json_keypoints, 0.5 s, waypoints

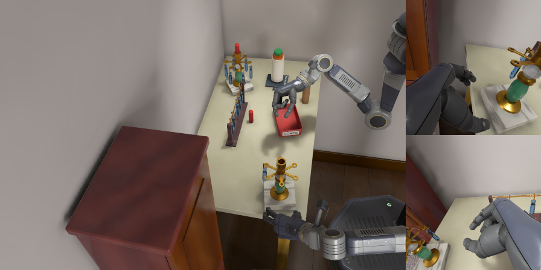R 493 -175 206, 27 76 -59, 94 -33 0, 9, tips 15 30 125, 15 64 126, 7 44 74, -10 40 66, -21 39 59. L 548 155 73, -4 -77 -64, -99 12 -9, 76, tips 15 -1 125, 24 -92 126, 6 -92 125, -10 -40 66, -21 -39 60. Base. Camera 724 829 1215, 5 -68 -73, -99 5 -11
{"right": {"points": [460.4, -266.2, 276.2, 479.4, -169.9, 205.6, 506.4, -179.5, 205.6], "thumb": [15.1, 30.2, 124.7], "index": [15.1, 63.6, 125.7], "middle": [6.6, 44.0, 74.5], "ring": [-9.5, 39.9, 65.8], "little": [-21.4, 39.4, 59.4]}, "left": {"points": [552.3, 247.1, 149.7, 500.6, 160.9, 68.5, 595.1, 149.5, 76.7], "thumb": [15.1, -1.4, 124.6], "index": [23.8, -91.7, 125.7], "middle": [6.5, -92.1, 125.5], "ring": [-9.9, -40.2, 65.9], "little": [-21.0, -38.7, 60.0]}, "base": [0.0, 0.0, 0.000]}

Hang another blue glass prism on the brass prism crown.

{"right": {"points": [421.1, -264.3, 257.1, 494.1, -193.6, 191.7, 511.1, -216.7, 191.9], "thumb": [15.0, 30.2, 124.7], "index": [14.9, 63.6, 125.6], "middle": [6.6, 44.1, 74.1], "ring": [-9.5, 39.8, 65.8], "little": [-21.2, 39.4, 59.4]}, "left": {"points": [552.5, 247.0, 149.6, 500.7, 160.8, 68.4, 595.6, 149.4, 76.6], "thumb": [15.1, -1.1, 124.7], "index": [23.7, -91.2, 125.7], "middle": [6.8, -92.1, 125.6], "ring": [-10.0, -40.3, 65.8], "little": [-20.6, -38.6, 60.0]}}
